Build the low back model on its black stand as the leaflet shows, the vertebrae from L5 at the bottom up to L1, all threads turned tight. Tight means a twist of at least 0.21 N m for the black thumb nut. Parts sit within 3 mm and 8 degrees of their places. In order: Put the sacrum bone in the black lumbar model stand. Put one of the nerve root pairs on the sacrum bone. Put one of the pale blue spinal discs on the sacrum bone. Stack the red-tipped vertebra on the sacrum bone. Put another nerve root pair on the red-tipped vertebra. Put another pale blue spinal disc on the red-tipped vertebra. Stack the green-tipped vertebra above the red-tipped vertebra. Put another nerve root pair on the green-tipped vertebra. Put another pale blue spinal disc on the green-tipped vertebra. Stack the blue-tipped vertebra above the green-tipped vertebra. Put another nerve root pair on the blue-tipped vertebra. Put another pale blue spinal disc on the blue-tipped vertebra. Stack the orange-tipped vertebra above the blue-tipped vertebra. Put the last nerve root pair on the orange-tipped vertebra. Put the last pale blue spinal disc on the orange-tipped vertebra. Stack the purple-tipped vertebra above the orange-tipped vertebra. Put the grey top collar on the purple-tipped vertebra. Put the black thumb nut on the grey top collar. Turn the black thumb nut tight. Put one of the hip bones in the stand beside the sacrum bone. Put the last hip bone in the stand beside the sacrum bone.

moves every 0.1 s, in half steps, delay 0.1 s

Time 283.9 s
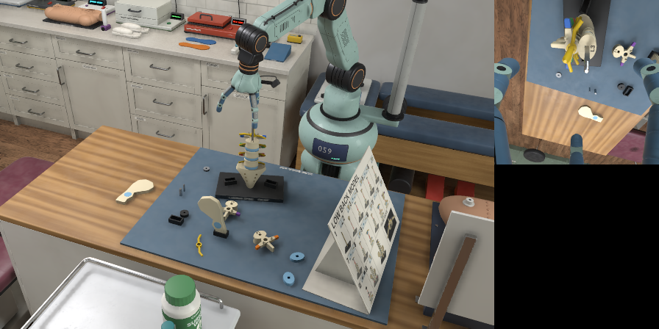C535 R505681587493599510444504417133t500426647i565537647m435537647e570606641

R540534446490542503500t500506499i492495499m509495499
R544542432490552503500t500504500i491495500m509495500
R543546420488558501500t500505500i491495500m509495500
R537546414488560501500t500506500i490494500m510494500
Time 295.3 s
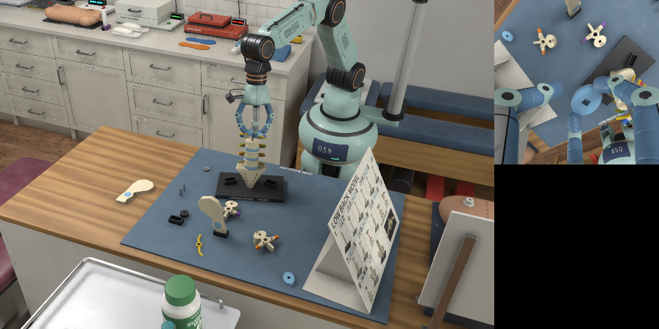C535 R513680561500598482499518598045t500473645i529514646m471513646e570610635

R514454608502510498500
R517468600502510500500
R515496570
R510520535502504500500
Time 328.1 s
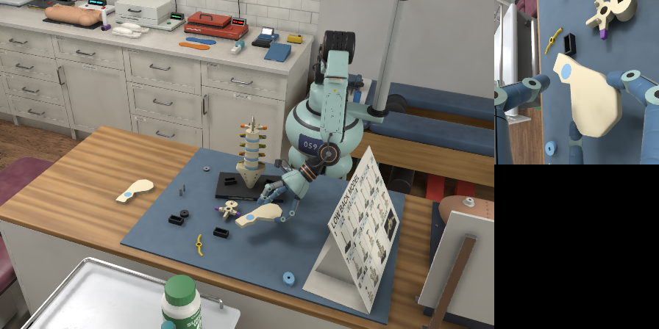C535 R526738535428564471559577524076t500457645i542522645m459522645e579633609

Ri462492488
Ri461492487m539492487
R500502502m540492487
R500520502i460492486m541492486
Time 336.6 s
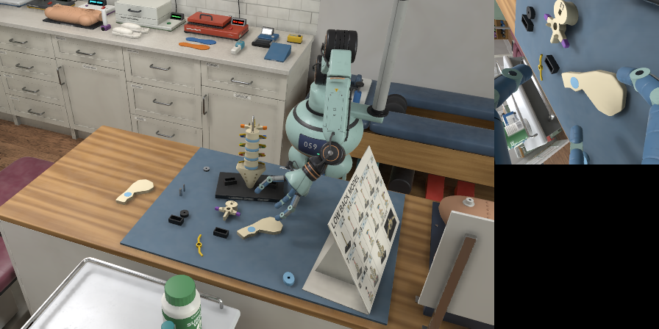C535 R529740542429569484570564467103t500437647i550529647m451528647e580632610

R477486508460562480500t500508500i490494500m510494500
R481486506462562480500t500509500i490494500m510494500
R484486502462562480500t500509500i489494500m510494500
R486486500462562482500t500509500i489494500m510494500
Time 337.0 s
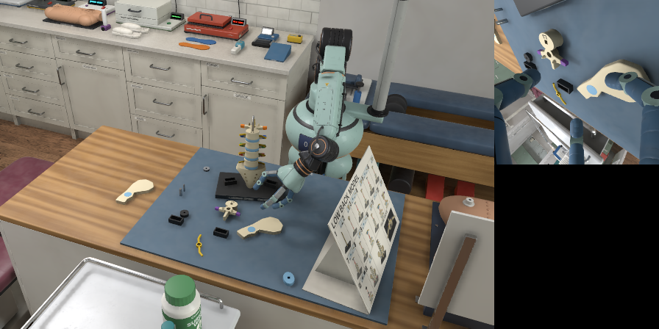C535 R524737544435576494550537422078t500447647i538522647m463521647e576631611

R488484499462564480500t500511500i489494500m511494500
R490484497464564480500t500512500i490494500m509495500
R492484495464564480500t500513500i495497500m505497500
R495486491464564480500t500513500i496498500m503498500
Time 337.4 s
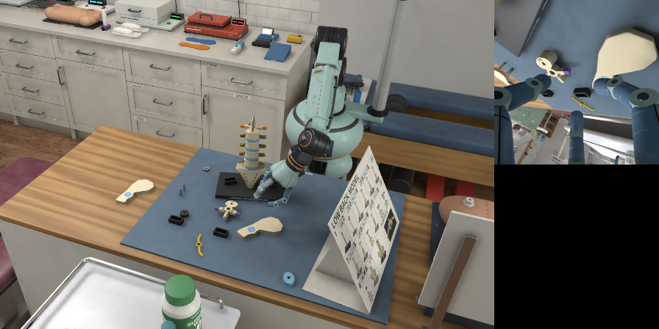C535 R522734544446584500510506401050t500460647i525515647m475514647e573630612

R497486488464564478500t500503499i496498499m504498499
R497490488466564478500t500507497i488493495m512493495
R498492484466566478500t500504499i496498499m503498499
R498494480466564476500t500510497i491495496m508495496
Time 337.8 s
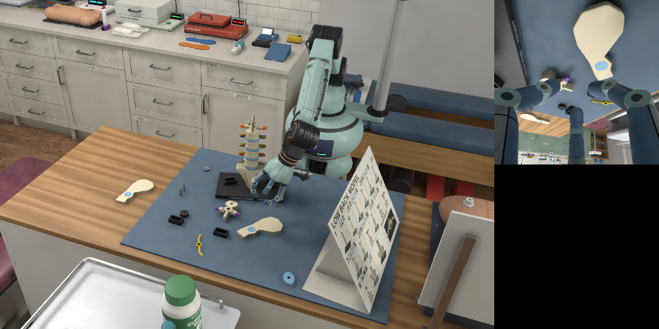C535 R521731542460592500460482410033t500471646i519511646m481511645e569630613

R497496475468564476500t500501501i506504502m494504502
R497500474471566475500
R495502471471566475500m493504503
R493502469471564475500t500499501
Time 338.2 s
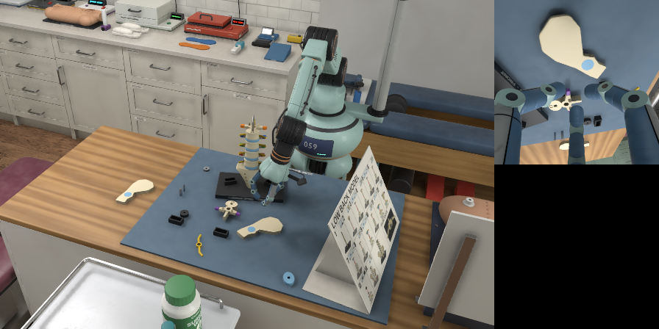C535 R521731536475597494419476447029t500476646i518511645m481511645e564632613

R491504469473564473500
R492504467473566473500
R488502464475566471500
R486498464475566469500
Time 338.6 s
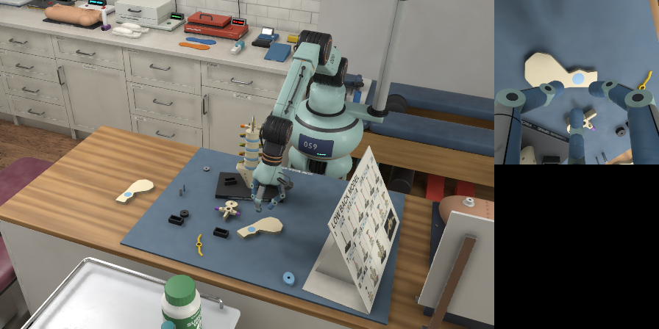C535 R520732529488598483401487497034t500475646i521513646m478512646e560635613

R482496464475566467500
R480496464477566467500
R478492465477564467500
R476490465478564465500
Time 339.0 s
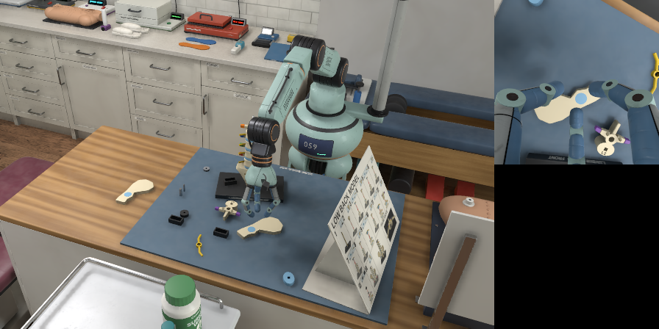C535 R517731521499595469412514546034t500475646i521513646m478512646e554640612

R472484465480564464500
R467484466480562462500
R467484468480558462500
R467482470482556462500
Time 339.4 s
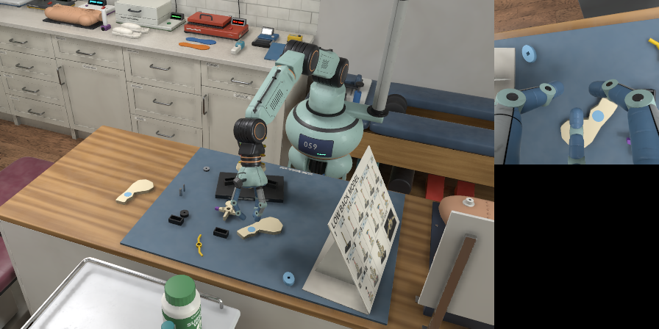C535 R511728513505589454450542576034t500475646i521513646m478512646e549644612

R474484477485544470500
R480488484488530479500
R491492493493516489500
R498498498
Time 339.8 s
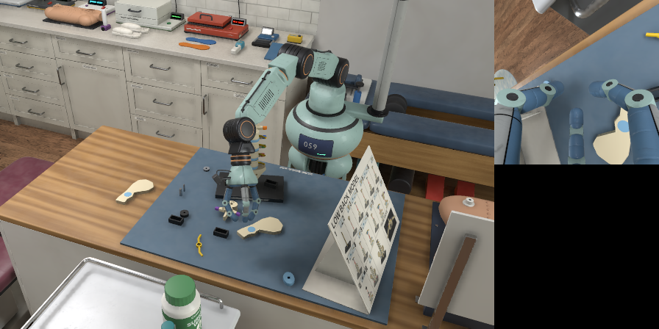C535 R505724507507581442488558581034t500475646i521513646m478512646e546647613

hold
hold
hold
B500497500
B500491500
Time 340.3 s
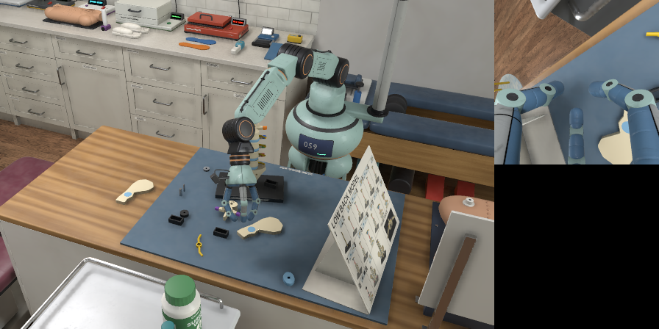C535 R505724507507581441491559580034t500475646i521513646m478512646e546647613

B500484500
B500478500
B499473499
B499469499
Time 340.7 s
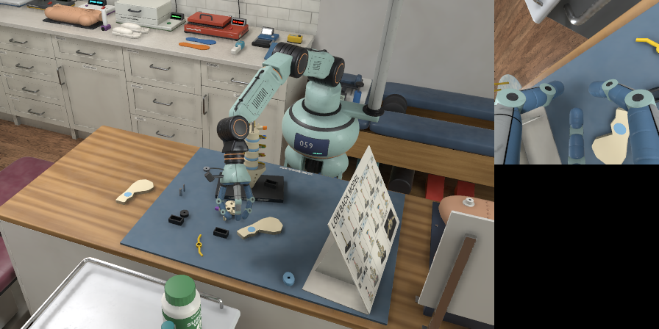C535 R499724509507581441491559580034t500475646i521513646m478512646e540647615

B500467500
B500466500
B499466500
B499467499
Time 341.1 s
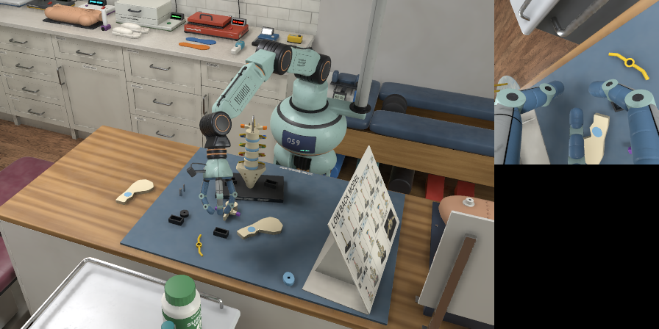C535 R486724515507581441491559580034t500475646i521513646m478512646e527647621

B500470499
B500474500
B500479500
B500485500
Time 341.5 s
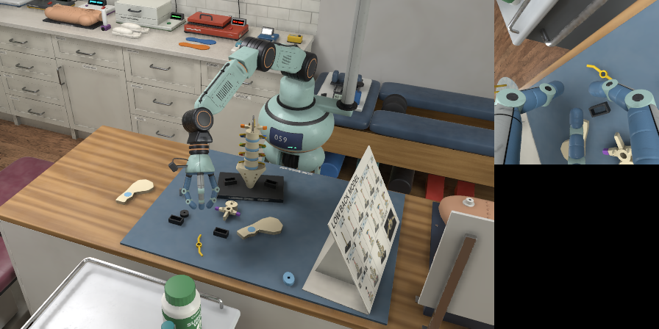C535 R473724520507581441491559580034t500475646i521513646m478512646e514647626

R502500500 B500492500
hold
hold
hold
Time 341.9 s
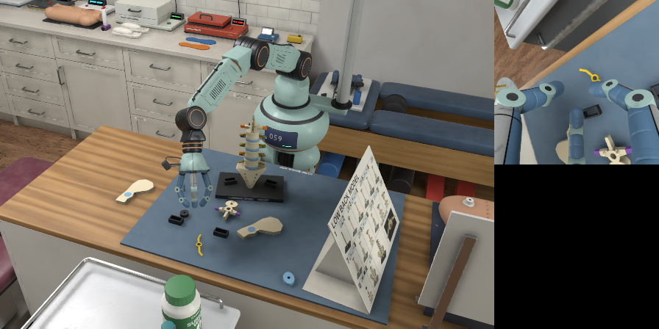C535 R469724521507581441491559580034t500475646i521513646m478512646e510647627

hold
hold
R504522496496498498500
R509548493492496497500
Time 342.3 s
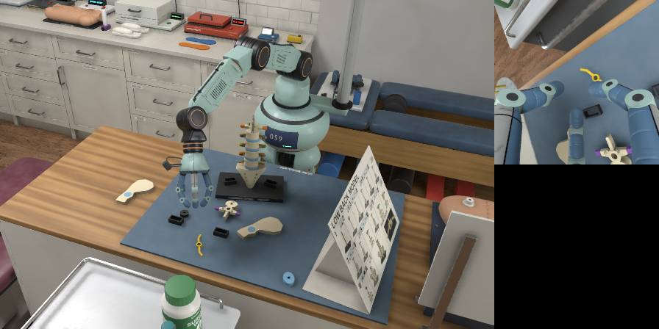C535 R469724521507581441491559580034t500475646i521513646m478512646e510647627

R507578493486496497500
R502594496484498498500
R500588502488502499500
R498562504492502501500
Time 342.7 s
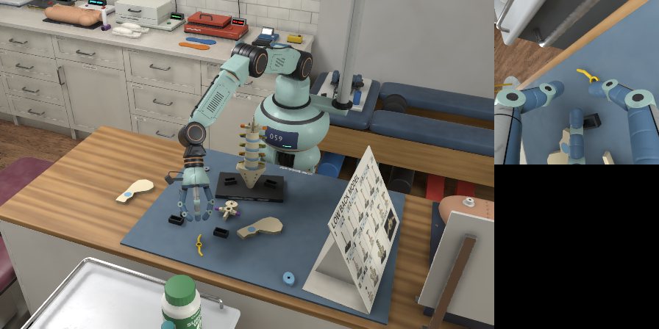C535 R471739520510576435490566575034t500475646i521513646m478512646e508654626

R498534504
hold
hold
hold
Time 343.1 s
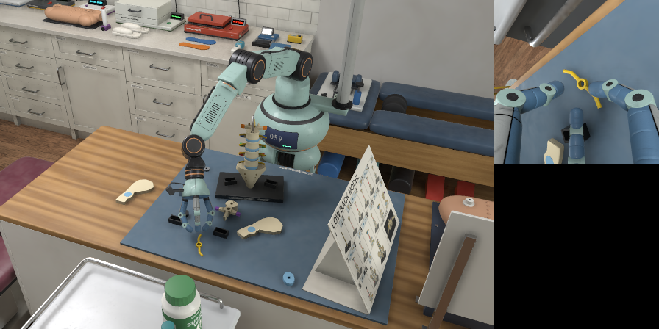C535 R470748520509573433490568573034t500475646i521513646m478512646e507658625

hold
hold
R502500498
R502498498
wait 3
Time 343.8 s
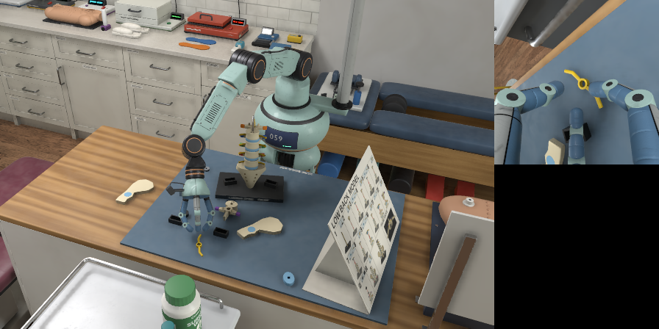C535 R471747520509573433490568573034t500475646i521513646m478512646e507657625

R501512488
R503524476500502500500
R505530470
R505526472
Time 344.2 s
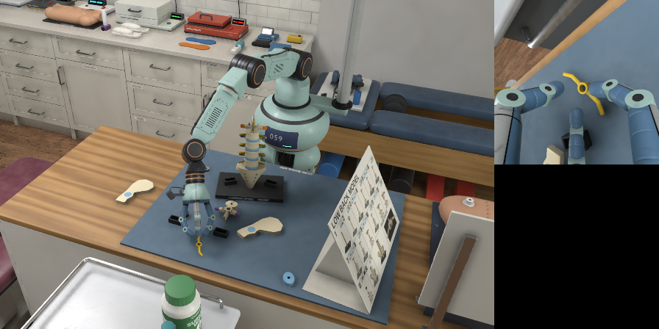C535 R471751517508573433491568573034t500475646i521513646m478512646e507661623

R504522478498500500500
R502520482
R501512490
R500504496
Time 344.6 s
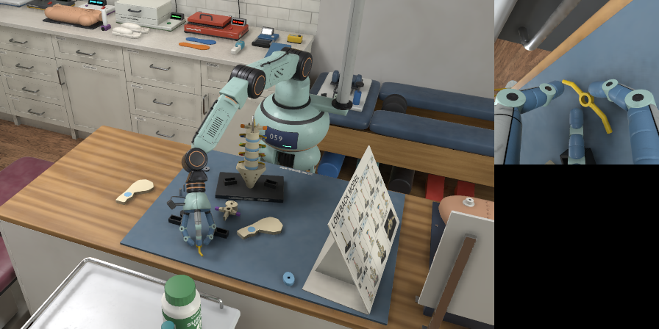C535 R472755512509573432491568573034t500475646i521513646m478512646e508670621

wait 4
R500502500
hold
hold
hold
R500502500t500505500i497498500m504498500
R500504502
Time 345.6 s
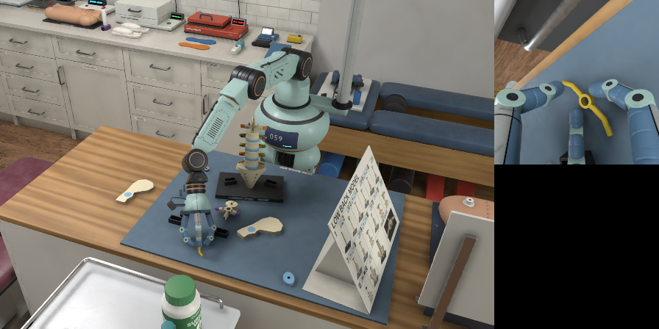C535 R472755512508573432491569572034t500475647i521512646m478512646e508671621

R500504504t500510500i492495500m509495500
Rt500511500i490495500m510495500
R500502502t500501500i497499500m503499500
Rt500501498i496499497m504499497
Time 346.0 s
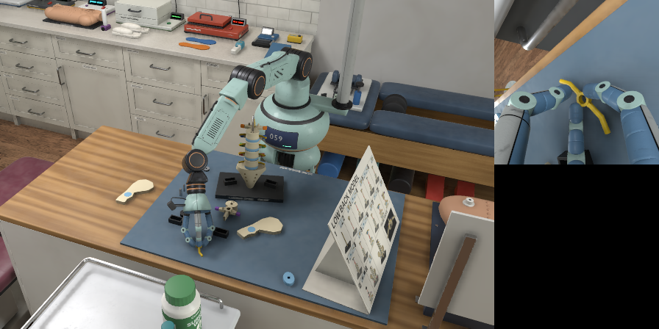C535 R472756513508573432491569572016t500486647i515508647m485507647e508670621

Rt500500498i497499497m504499497
Rt500505499i494498498m507498498
hold
Rm506498498
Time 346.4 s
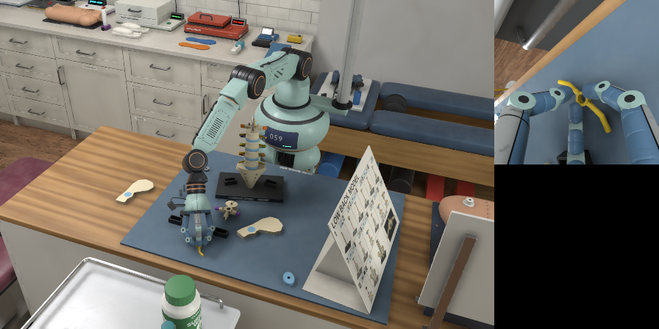C535 R472756513508573432491568572014t500488645i515507646m486507646e508670621

hold
hold
hold
hold
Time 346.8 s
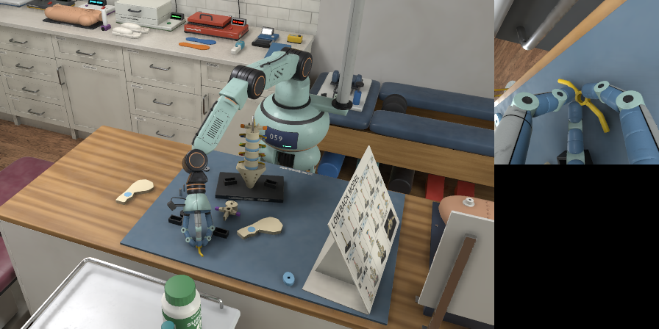C535 R472756513508573432491568572012t500489645i515507646m486506646e508670621

hold
R500492500
R500482500
R500474502
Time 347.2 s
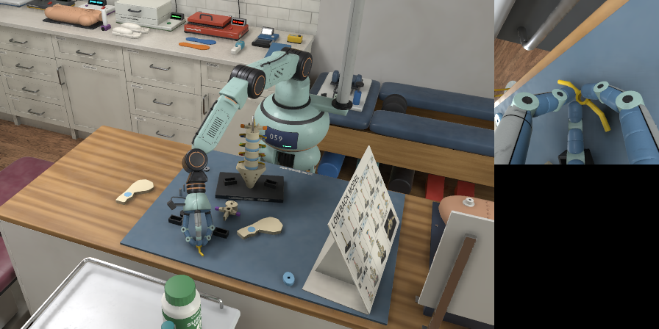C535 R472755513508573432491569572010t500489645i514506646m488505645e508670621

R500470502
R498462500
R500462500
R500476500
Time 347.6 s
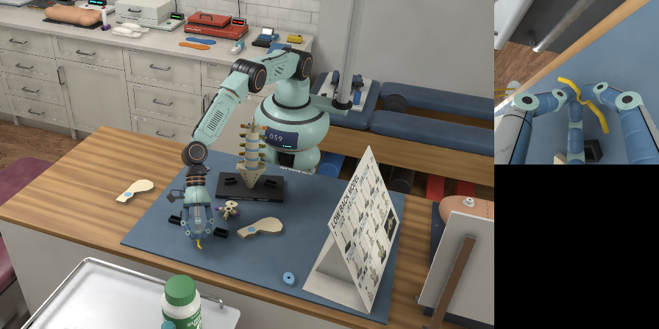C535 R472748513508573432491569572010t500489645i514507646m489505645e508665622

R500492500
hold
hold
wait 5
R498502518
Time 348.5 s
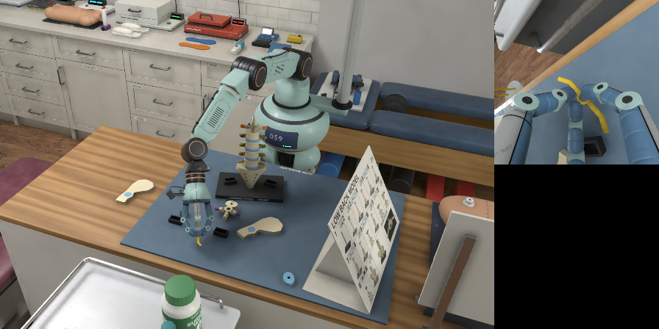C535 R472746513508573432491569572010t500489645i514507646m489505645e508663622

R494504542500498498500
R489504567500496498500
R489506587500496498500
R491504600
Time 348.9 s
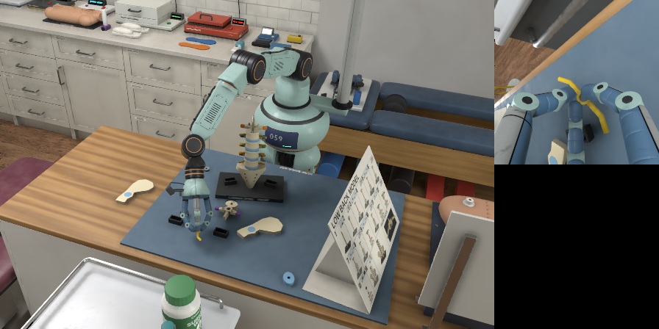C535 R471747521510573432491569572010t500489645i514507646m489505645e507656625

R495504606
R499502604500500500500
R502502595500502500500
R502500577502502502500
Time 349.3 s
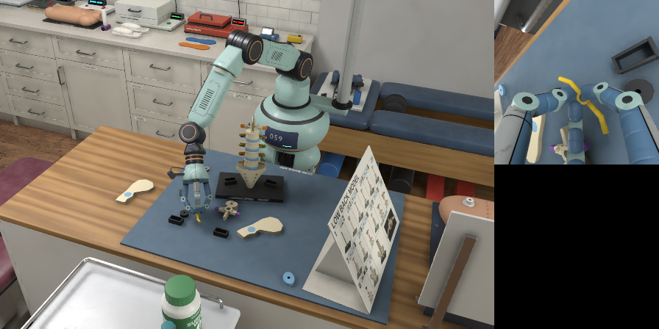C535 R469747543510572432491569572010t500489645i513507646m489505645e504642634

R504500553
R503500526502500500500
R501502508
hold
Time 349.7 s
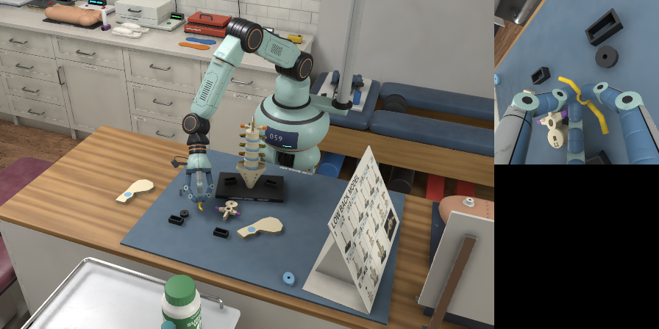C535 R470747556508573432491569572010t500489645i513507646m489505645e504636640

hold
hold
hold
hold
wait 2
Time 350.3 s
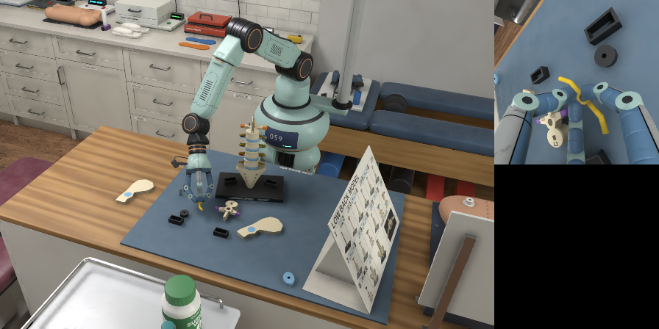C535 R470747556509573432491568572010t500489645i513507646m489505645e504636640

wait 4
R502522500
R502542500
R500544500
R500534500
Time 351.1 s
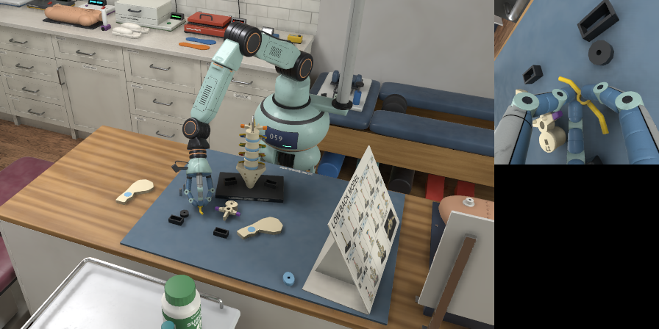C535 R470753556509573432491568572010t500489645i513507646m489505645e503639638

R502518500
hold
Rt500497500i499502500m501503500
Rt500492501i503505501m496506501
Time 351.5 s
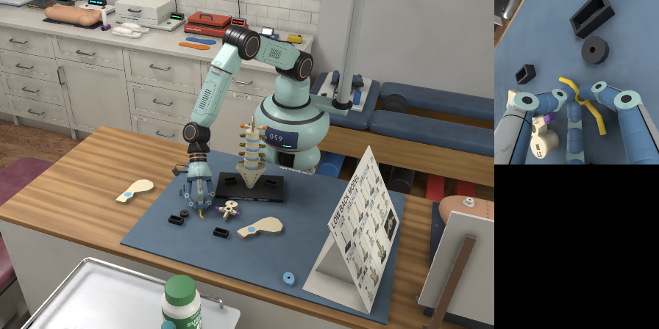C535 R470756556509573432491568572009t500489645i513504645m488504645e502642637

Rt500489502i506507502m492507502
R500504500t500491501i507508502m493507501
Ri507508502
Ri504506501
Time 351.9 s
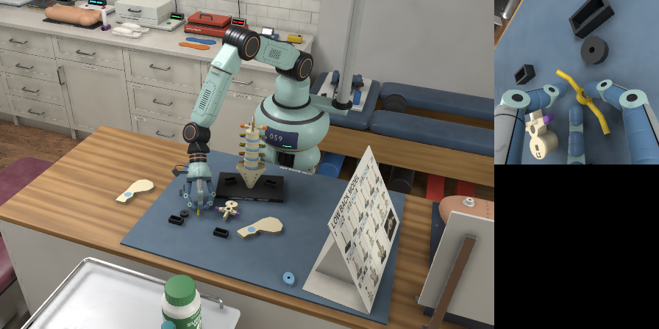C535 R470756556509573432491568572026t500478647i518509646m482509646e502642637

Rm497503501
Ri503505501
Ri503505501m497503502
Ri503505501m496503502
Ri503506502
hold
R500500502m496504502
R499490512i503506502
R495476524m496504502
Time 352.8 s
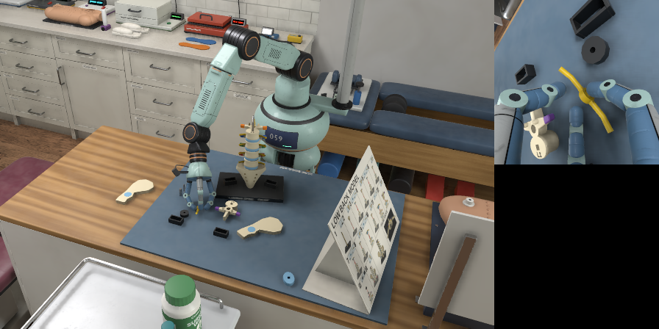C535 R470756556509573432491569572030t500477646i520511646m481511646e502641637

R495456532i502503501m499501500
R497446532i499497499m502498499
R498446520i498496499
R499456506i498496499
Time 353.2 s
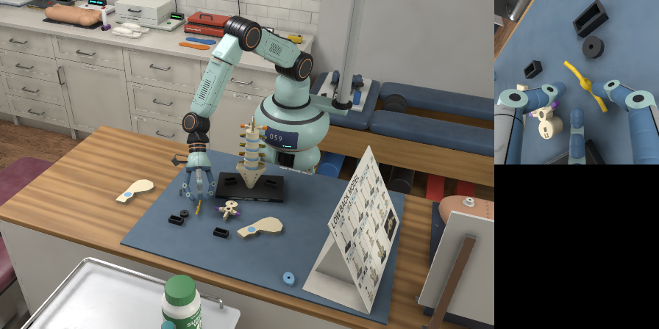C535 R469747562508573432491569572035t500477646i522515648m478513647e503634642

R500474500
hold
hold
hold
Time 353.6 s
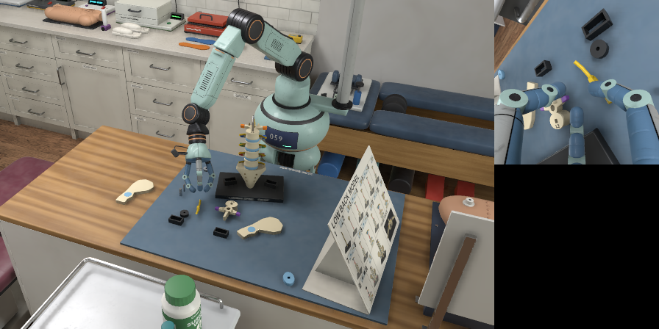C535 R469741563509573432491568572031t500477646i521512647m480512647e505630644

hold
Rt500497501i502501501m498501501
Rt500483505i514508504m486508504
Rt500462505i532519504m467518504
Rt500452500i543525500m457525500
Rt500460496i537521496m463521496
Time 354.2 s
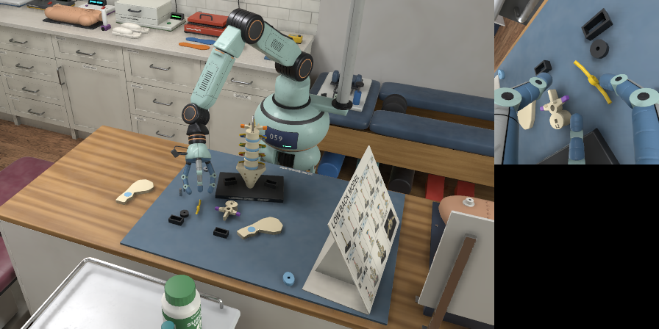C535 R469742563509573432491568572082t500450652i541524652m458524652e505630644

Rt500478495
Rt500491497
hold
Ri501501499
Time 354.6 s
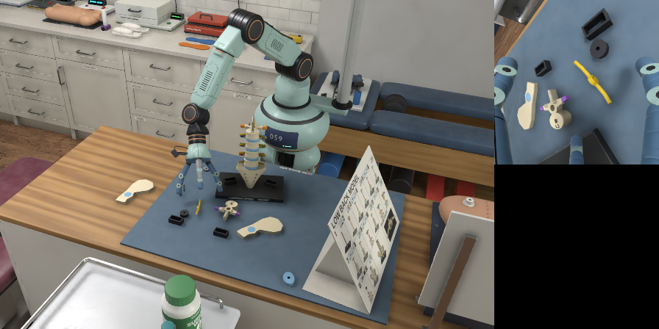C535 R469742563509573432491568572142t500419647i570540647m430541647e505630644

hold
R500498498500498502500t500512500i490494500m510494500
R500498496500494504500i490494500m510494499
R501496492499488508500t500511500i491495500m508495499
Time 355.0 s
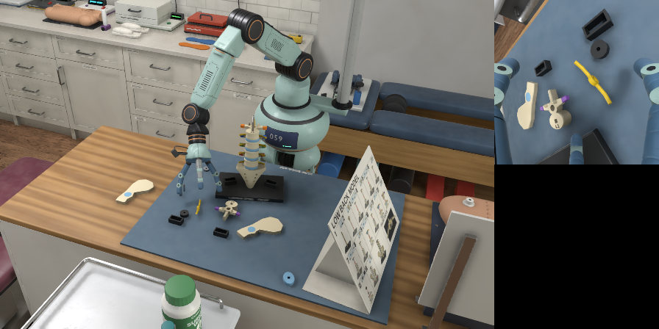C535 R469741562509573432489568572134t500425647i565537647m435537648e505630644

R499496490497480512500t500507499i491495499m508496499
R499494488496474516500t500505500i491495500m510495500
R499492488498470518500t500505500i491495500m510494500
R502490486498466520500t500506500i490494500m510494500
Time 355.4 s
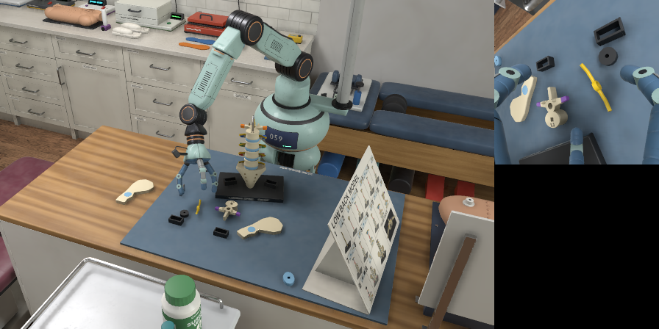C535 R470740560513573433471568568110t500435647i554531647m447531647e504631644

R500492486498464522500t500507500i490494500m510494500
R499494488495462524500t500508500i490494500m510494500
R499494490495462524500t500508500i490494497m510494497
R499494492498462522500t500508500i490494493m510494493
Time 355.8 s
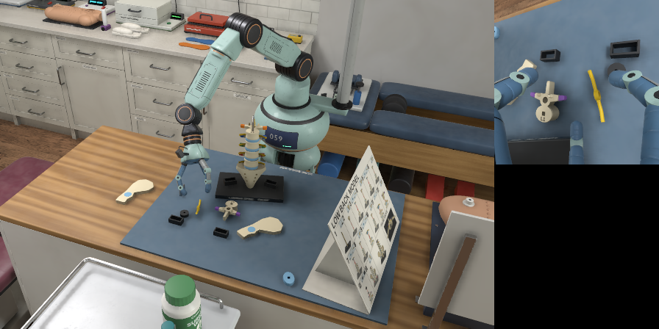C535 R470739557519574435443562554086t500444647i542524647m458524647e503633643

R497494494500462522500t500508500i490494489m510494489
R494496495499462524500t500509499i489494489m511494489
R494498497499462524500t500511493i490495493m510495493
R494498499500462522500t500512489i491495496m509495496
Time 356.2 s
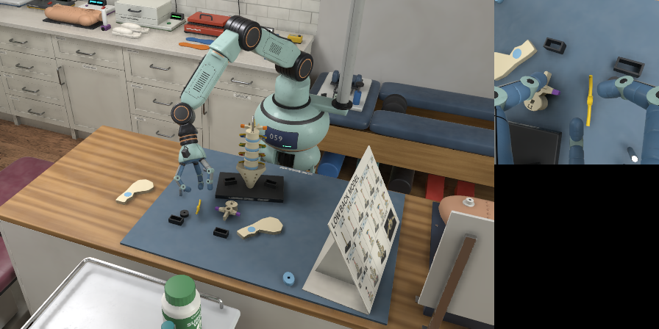C535 R469738556523577441420550534057t500455646i528516635m472516635e502635642

R494498501500462522500t500512488i492495499
R494500503499462524500t500511492i495497499m505497499
R496502504502462522500t500509496i495497500m504497500
R496504504502462522500t500507499m504498500
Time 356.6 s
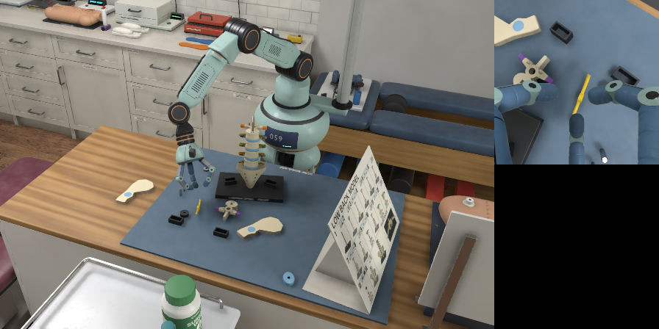C535 R468737557526582448407535508034t500471633i519511633m480512632e502637641

R495506506502462522500t500505500m503498500
R495506508502462522500t500504500
R497506508504460523500t500503499i499499499
R497508508504460523500t500503499i497498498m502499499
